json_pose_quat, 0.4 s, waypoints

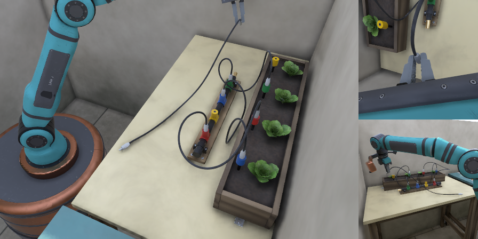R 837 386 225, 29 -24 -93, -95 -18 -25, 12. Camera 843 -642 762, -15 66 -74, 97 23 0
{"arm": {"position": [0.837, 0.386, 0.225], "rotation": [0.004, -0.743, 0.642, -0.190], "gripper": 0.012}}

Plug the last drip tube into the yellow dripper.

{"arm": {"position": [0.951, 0.325, 0.222], "rotation": [-0.167, -0.755, 0.536, -0.338], "gripper": 0.000}}
